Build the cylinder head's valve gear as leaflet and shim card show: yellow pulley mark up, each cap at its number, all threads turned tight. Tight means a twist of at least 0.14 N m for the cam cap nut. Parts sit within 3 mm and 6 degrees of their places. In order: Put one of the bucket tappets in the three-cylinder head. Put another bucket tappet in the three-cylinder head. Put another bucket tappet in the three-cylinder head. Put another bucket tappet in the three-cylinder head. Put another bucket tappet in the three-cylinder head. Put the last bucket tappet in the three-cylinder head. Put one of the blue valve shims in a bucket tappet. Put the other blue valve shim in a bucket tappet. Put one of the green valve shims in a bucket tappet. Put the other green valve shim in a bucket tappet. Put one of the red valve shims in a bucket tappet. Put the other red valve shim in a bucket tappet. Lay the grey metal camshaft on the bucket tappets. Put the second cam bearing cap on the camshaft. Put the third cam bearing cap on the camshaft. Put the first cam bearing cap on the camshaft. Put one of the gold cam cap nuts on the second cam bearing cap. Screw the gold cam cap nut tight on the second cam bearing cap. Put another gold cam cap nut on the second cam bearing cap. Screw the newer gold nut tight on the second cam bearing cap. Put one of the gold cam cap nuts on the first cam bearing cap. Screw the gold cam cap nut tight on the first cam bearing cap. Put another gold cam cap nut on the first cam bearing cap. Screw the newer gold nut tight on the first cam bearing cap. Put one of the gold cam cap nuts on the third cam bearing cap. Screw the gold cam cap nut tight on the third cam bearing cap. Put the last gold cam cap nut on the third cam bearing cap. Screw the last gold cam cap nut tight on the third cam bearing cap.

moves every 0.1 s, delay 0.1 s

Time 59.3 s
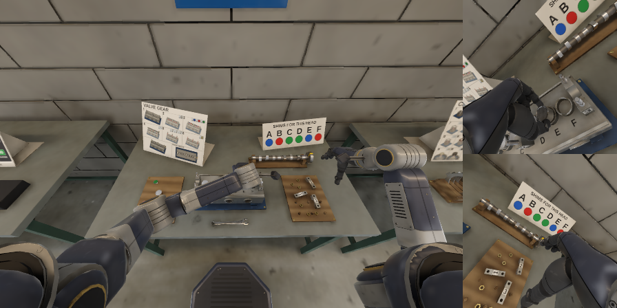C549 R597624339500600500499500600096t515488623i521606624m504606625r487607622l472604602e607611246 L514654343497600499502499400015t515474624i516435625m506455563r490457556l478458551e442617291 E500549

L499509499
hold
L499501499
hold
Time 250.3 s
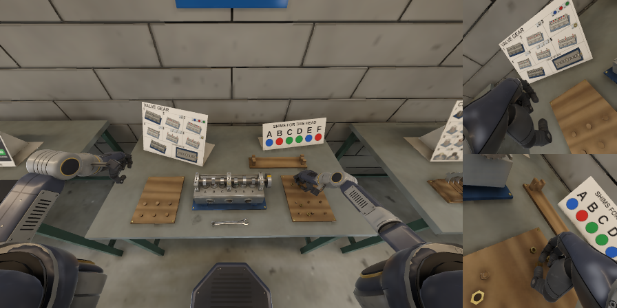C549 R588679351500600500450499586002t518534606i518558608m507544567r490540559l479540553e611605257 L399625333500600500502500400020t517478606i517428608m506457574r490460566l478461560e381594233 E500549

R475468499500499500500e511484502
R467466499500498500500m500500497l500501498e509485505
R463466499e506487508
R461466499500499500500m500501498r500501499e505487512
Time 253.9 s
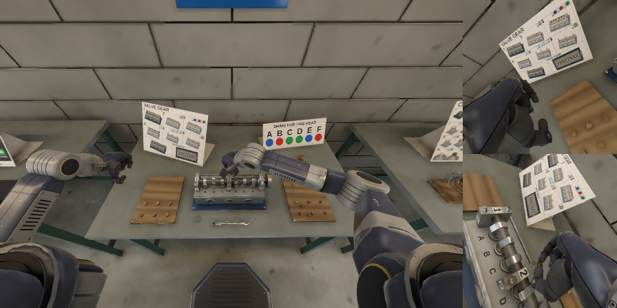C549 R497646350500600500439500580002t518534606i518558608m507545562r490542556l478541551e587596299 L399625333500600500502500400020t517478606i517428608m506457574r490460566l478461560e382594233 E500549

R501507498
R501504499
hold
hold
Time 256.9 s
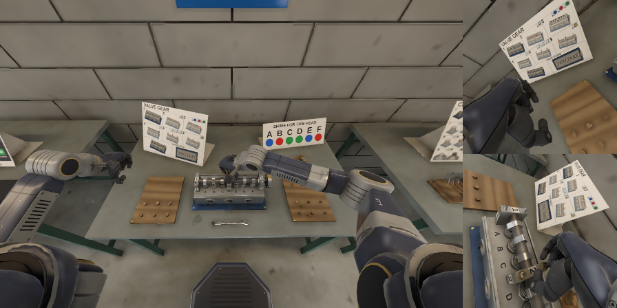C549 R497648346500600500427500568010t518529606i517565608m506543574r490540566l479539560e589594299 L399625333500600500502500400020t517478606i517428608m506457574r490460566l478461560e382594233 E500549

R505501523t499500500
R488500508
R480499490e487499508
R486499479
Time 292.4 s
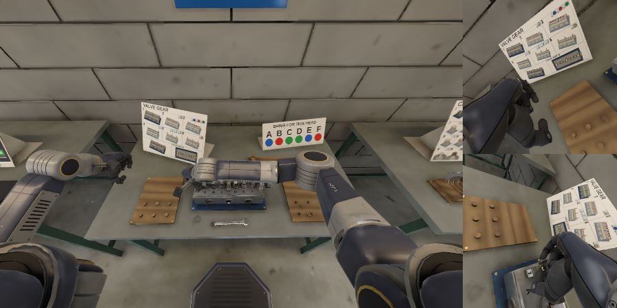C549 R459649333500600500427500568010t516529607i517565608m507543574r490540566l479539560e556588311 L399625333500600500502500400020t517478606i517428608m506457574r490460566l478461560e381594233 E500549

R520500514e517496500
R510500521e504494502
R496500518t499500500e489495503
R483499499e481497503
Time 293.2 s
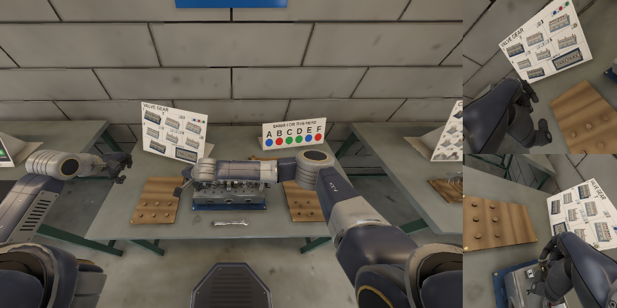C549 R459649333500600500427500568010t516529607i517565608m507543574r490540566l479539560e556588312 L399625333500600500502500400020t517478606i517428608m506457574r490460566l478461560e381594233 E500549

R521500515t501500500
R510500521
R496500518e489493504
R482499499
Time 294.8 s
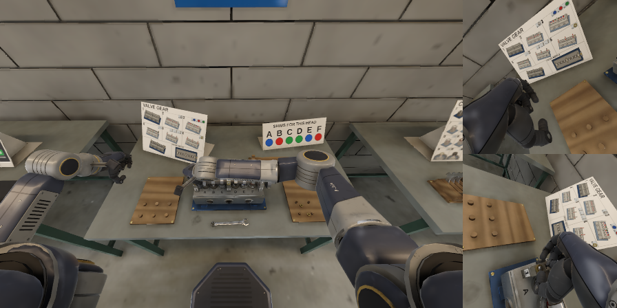C549 R459649333500600499427500568010t514529606i517565608m507543574r490540566l479539560e556588311 L399625333500600500502500400020t517478606i517428608m506457574r490460566l478461560e381594232 E500549

R520498514t502500500e517496500
R509500520e503496501
R494501516e489497502
R483500499e481499502
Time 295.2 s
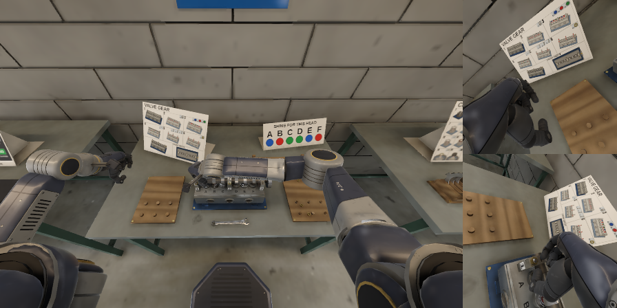C549 R463649339500600500427500568010t518529606i517565608m507543574r490540566l479539560e561587312 L399625333500600500502500400020t517478606i517428608m506457574r490460566l478461560e382594233 E500549

R481499484e483501501
R493498484
R504498489
R505499493t508500500
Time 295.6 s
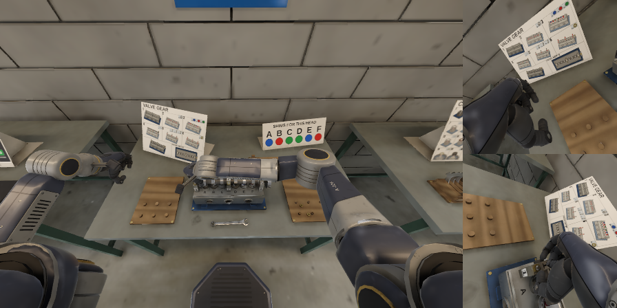C549 R459649336500600500427500568010t514529606i517565608m507543574r490540566l479539560e556587312 L399625333500600500502500400020t517478606i517428608m506457574r490460566l478461560e381594232 E500549

hold
hold
R503500500t499500500
hold
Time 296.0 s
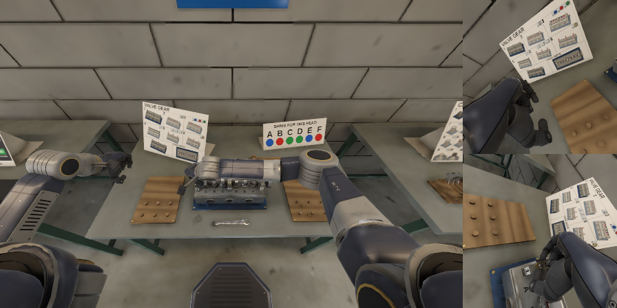C549 R461649336500600500427500568010t518529606i517565608m507543574r490540566l479539560e559587312 L399625333500600500502500400020t517478606i517428608m506457574r490460566l478461560e382594233 E500549

R501499499500497500500
R500498498500494500500
R501498499500490500500
R501499499500486500500
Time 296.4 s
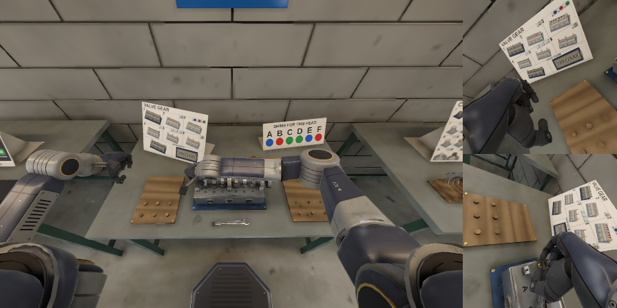C549 R461649336500600500423500564010t517529606i517565608m507543574r490540566l479539560e559587312 L399625333500600500502500400020t517478606i517428608m506457574r490460566l478461560e382594233 E500549

R501500500500483500500e504492502
R501499499500483501500
R501498500500484501500
R500499499500486500500
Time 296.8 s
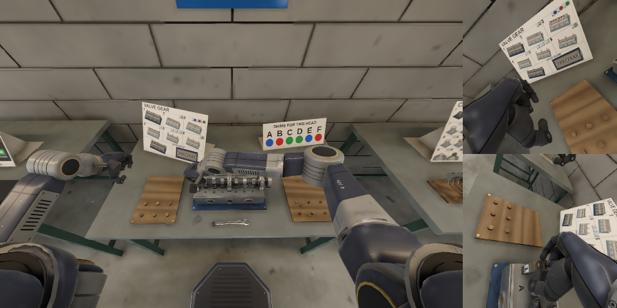C549 R461649336500600500410500543010t517529606i517565608m507543574r490540566l479539560e561585313 L399625333500600500502500400020t517478606i517428608m506457574r490460566l478461560e382594233 E500549

R501500499500490500500
R501501498500494500500
R501501499
hold
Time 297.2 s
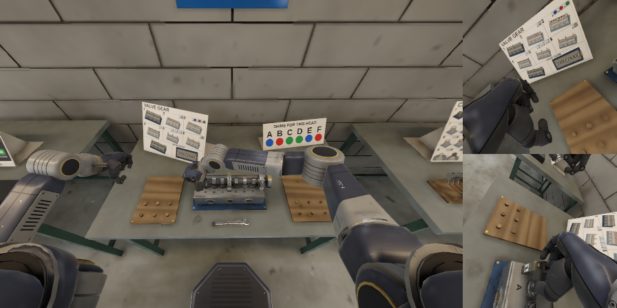C549 R461650336500600500405500531010t517529606i517565608m507543574r490540566l479539560e561585313 L399625333500600500502500400020t517478606i517428608m506457574r490460566l478461560e382594233 E500549

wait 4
R502500498
hold
hold
R501499499
hold
Rt500505500i501495500
hold
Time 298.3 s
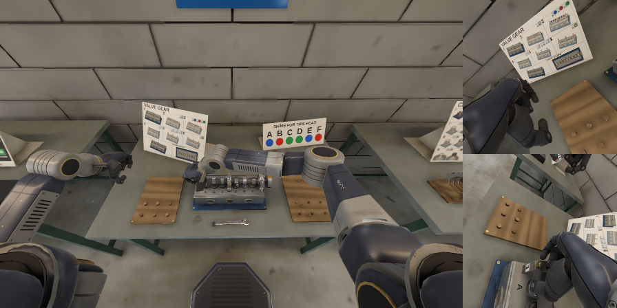C549 R461650336500600500405500531010t517529606i517565608m507543574r490540566l479539560e561585313 L399625333500600500502500400020t517478606i517428608m506457574r490460566l478461560e382594233 E500549

Ri500495500
Ri500495500
Rt500499500i500495500
Rt501501498i501496498
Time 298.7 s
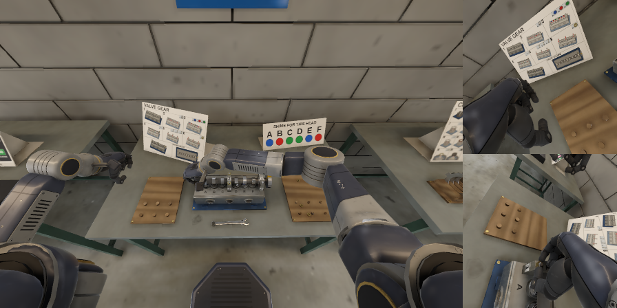C549 R461650336500600500405500531002t517534607i518559608m507543574r490540566l479539560e561585313 L399625333500600500502500400020t517478606i517428608m506457574r490460566l478461560e382594233 E500549

Rt501510494i502489493m500500498r500501498l501501498
Rt502518489i504483487m500500497r500500497l501500497
R502499499500504500500t502520488i504481486m500500497r500500497l501500497e500497501
R502499499500511500500t503522487i505479485m500500497r500500497l501500497e500495502
R502499499501516500500m500500497r500500497
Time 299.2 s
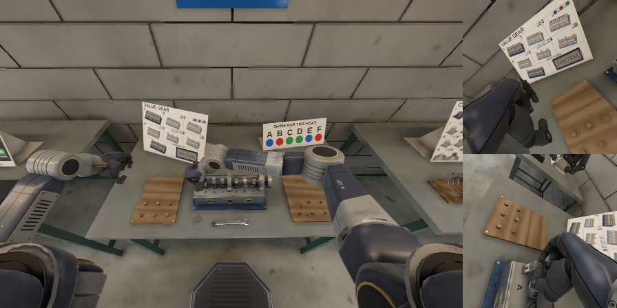C549 R461650336501600500406501533001t518534606i519558608m507543571r490540563l479539557e561584313 L399625333500600500502500400020t517478606i517428608m506457574r490460566l478461560e382594233 E500549

R502499499501518500500m500500497r500500497l500500498
R502500499500519500500m500500497r500500497l500500498
R502500499500518501500
R502500499500518500500m500500497r500501498l500501498e493505499
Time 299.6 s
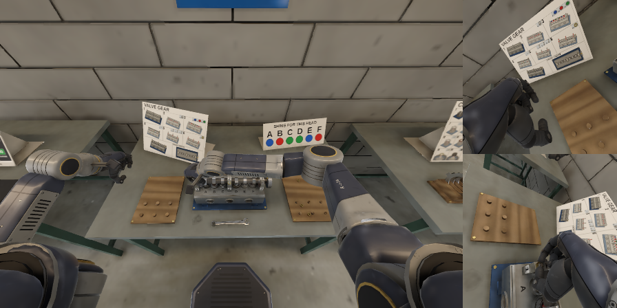C549 R461649336501600500417501556001t516535606i519558608m507543567r490540560l479539554e560584313 L399625333500600500502500400020t517478606i517428608m506457574r490460566l478461560e382594233 E500549

R502500499500518500500
R502500499500519500500
R502500499500519500500m500501498r499501499l500501499
R502501499500518500500
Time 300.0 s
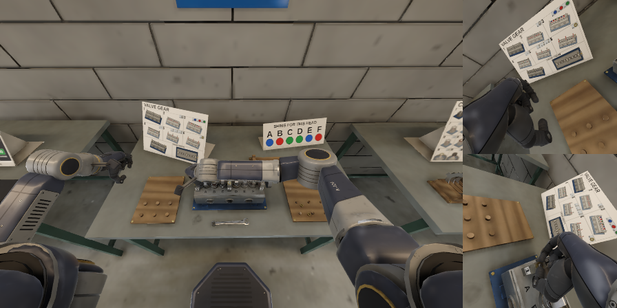C549 R461649336500600500435500576001t515535606i519558608m507543564r490541558l479540552e557587312 L399625333500600500502500400020t517478606i517428608m506457574r490460566l478461560e382594233 E500549

R502501499500518500500e485503499
R502501499500519500500r500501499l500501499
R502501499500519500500
R502501499500519500500
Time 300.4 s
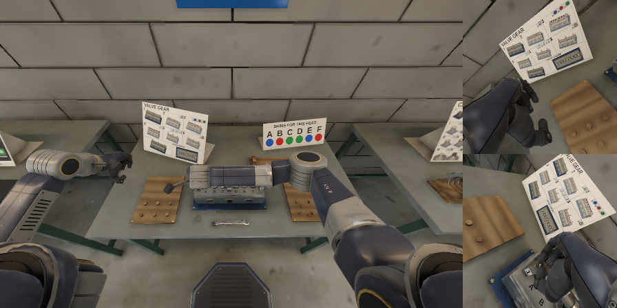C549 R461649336500600500458500591002t513535606i519558609m507544563r490542557l478541551e552589312 L399625333500600500502500400020t517478606i517428608m506457574r490460566l478461560e382594233 E500549

R502502499500519499500
R502502500500515499500t510522486m500501500r500501499e484500498
hold
hold
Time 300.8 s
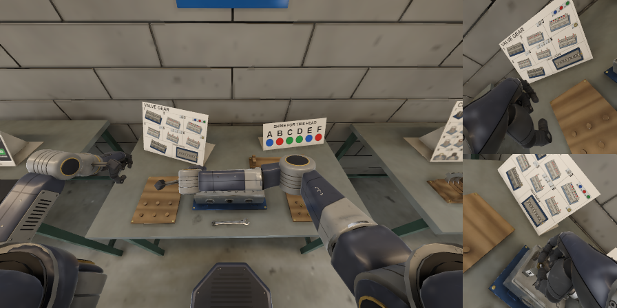C549 R461649336500600500482500598002t511535606i519558609m507545563r490542556l478542551e545591311 L399625333500600500502500400020t517478606i517428608m506457574r490460566l478461560e382594233 E500549

hold
Rt507512494i502488493
Rt500501500i500499500
Rt499498500i499502500
Rt499497500i499503500
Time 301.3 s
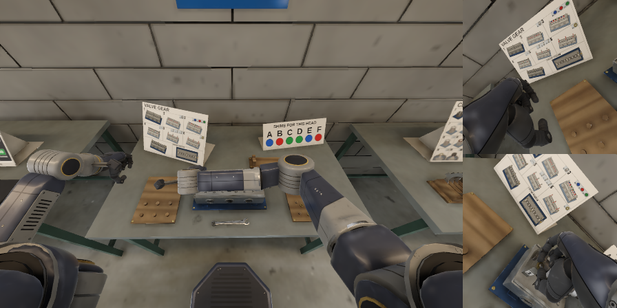C549 R461650336500600501483499599002t512534606i520558609m507545563r490543556l478542551e544591311 L399625333500600500502500400020t517478606i517428608m506457574r490460566l478461560e382594234 E500549

Rt499496501i499504500
Rt502494501i499508500m500499503r500499502l500499501
R501500498t504497500i498508500m500499506r500498506l501497503
Rt505499499i498507500m500500506r500499504l500499504
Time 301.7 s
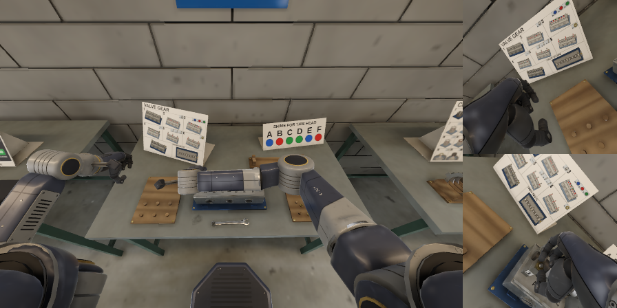C549 R461650336500600500484500599009t511530607i519562608m507545564r490543556l478542551e544591310 L399625333500600500502500400020t517478606i517428608m506457574r490460566l478461560e382594233 E500549

R501495499t504501499m500500506r500497504l500499503
R501486499t503501500m500499505r500499505l500501504
R506480500t502500500i500499500m500499504l501499504
R515480501500501500500i500497500r500501503l501499504
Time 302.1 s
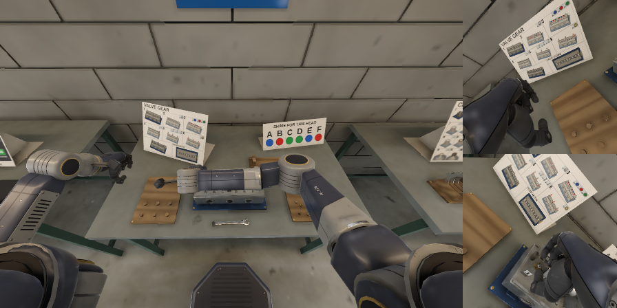C549 R461647336500600500484500599012t516529606i517568608m507544572r490539562l478540556e545590311 L399625333500600500502500400020t517478606i517428608m506457574r490460566l478461560e382594233 E500549

R527485504500502500500e524495504
R540492507500503500500i500498500r500500501e536497502
R549497508500503500500e544499498
R553499508499503500500e547502493
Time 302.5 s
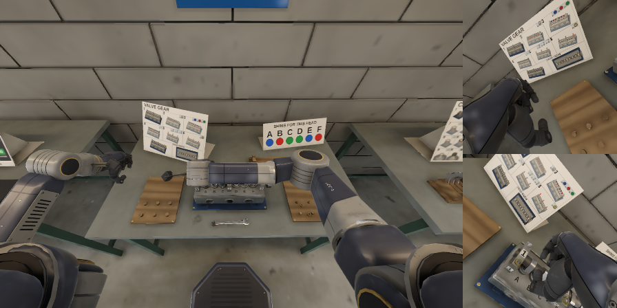C549 R472641338500600501487500599011t517529606i517566608m507543574r490540566l479539559e555588312 L399625333500600500502500400020t517478606i517428608m506457574r490460566l478461560e382594233 E500549

R554499509499504500500e547503489
R553499509500504500500e547500487
R553498509500503500500e546497484
R554498509500503499500e544496481
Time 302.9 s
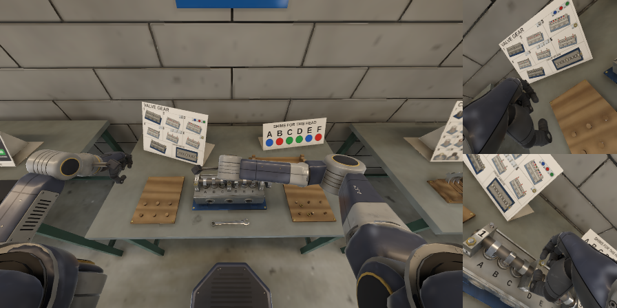C549 R495641343499600500492500600011t517529606i517565608m507543574r490540566l479539560e576588308 L399625333500600500502500400020t517478606i517428608m506457574r490460566l478461560e382594233 E500549

R554498509500503499500e542495478
R554499509500504500500e540495475
R554499509500504500500e538495473
R554501509500503500500e534495471
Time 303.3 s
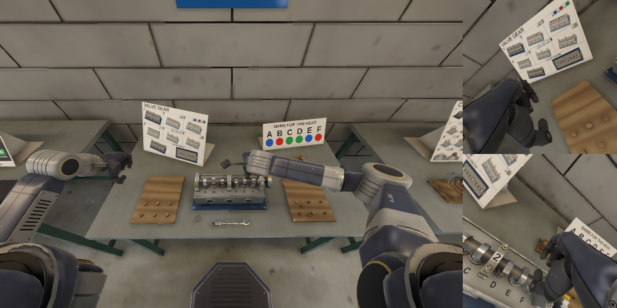C549 R518640347500600500497500600011t517529606i517565608m507543574r490540566l479539560e596587298 L399625333500600500502500400020t517478606i517428608m506457574r490460566l478461560e382594233 E500549

R553504509500503500500e531495470
R553508509500504500500e526496471
R552513509500504500500e522498472
R550517508500503500500e518500473
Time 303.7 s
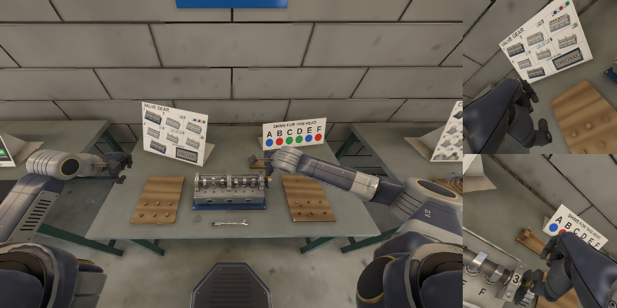C549 R542642352500600500502500600011t517529606i517565608m507543574r490540566l479539560e609585285 L399625333500600500502500400020t517478606i517428608m506457574r490460566l478461560e381594233 E500549

R549521508500503500500e513503475
R547525508500503500500e509504479
R545527507500503500500e506505483
R545528507501503500500e504506486
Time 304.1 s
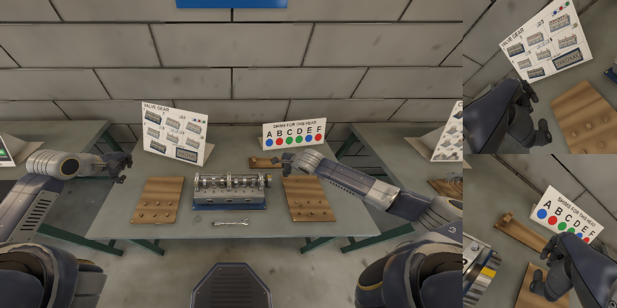C549 R563652356500600500507500600011t517529606i517565608m507543574r490540566l479539560e616585274 L399625333500600500502500400020t517478606i517428608m506457574r490460566l478461560e381594233 E500549

R545528508501503500500e503505489
R544529507500503500500e501504494
R538529506500503500500
R529529504
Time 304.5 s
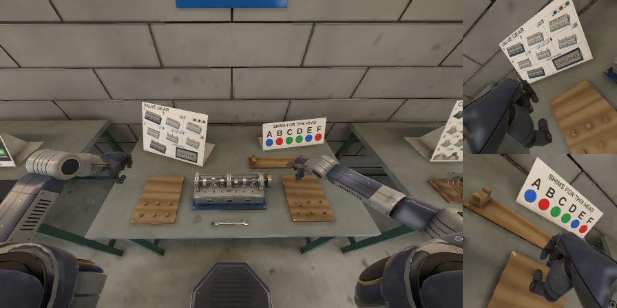C549 R582664360499600500511501599011t517529606i517565608m507543574r490540566l479539560e617587269 L399625333500600500502500400020t517478606i517428608m506457574r490460566l478461560e381594233 E500549

R518527502501501499500
R508522500
R501515499
hold
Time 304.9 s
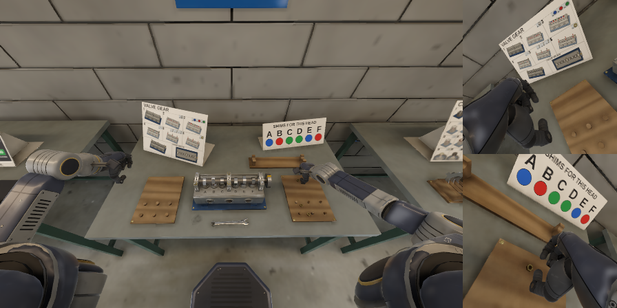C549 R591676361500600500513500599011t517529606i517565608m507543574r490540566l479539560e615592269 L399625333500600500502500400020t517478606i517428608m506457574r490460566l478461560e381594233 E500549

R500501500
R500499500
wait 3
R499499499
hold
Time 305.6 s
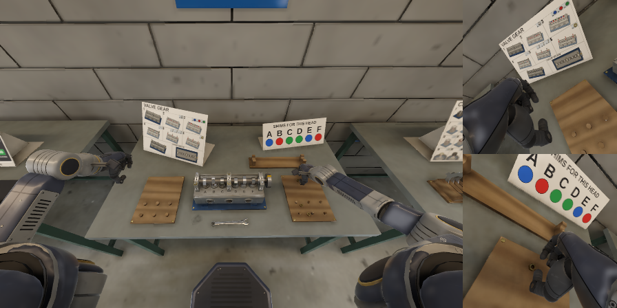C549 R591678362500600500513500599011t517529606i517565608m507543574r490540566l479539560e614593269 L399625333500600500502500400020t517478606i517428608m506457574r490460566l478461560e381594233 E500549

hold
R500499500
hold
R500500499
